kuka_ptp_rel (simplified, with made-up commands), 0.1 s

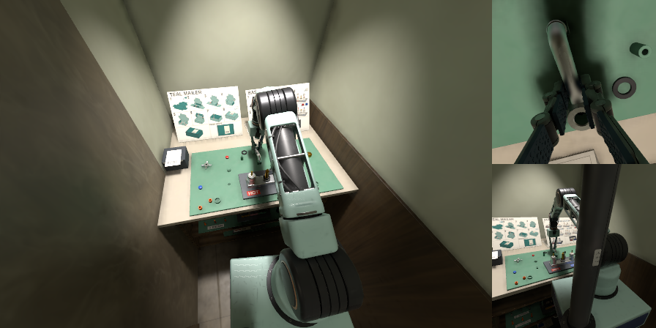R joints -6 62 -9 61 9 58 -10, 677 17 54, 0 0 -100, -12 99 0, 18. Torso joints 398. Base. Camera -1 129 712, 66 -5 -75, -8 -100 0

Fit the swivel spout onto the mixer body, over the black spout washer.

PTP_REL {A1 -0.08, A2 -1.79, A3 -0.09, A4 0.30, A5 -0.22, A6 1.50, A7 0.10}
GRIP(8.9)
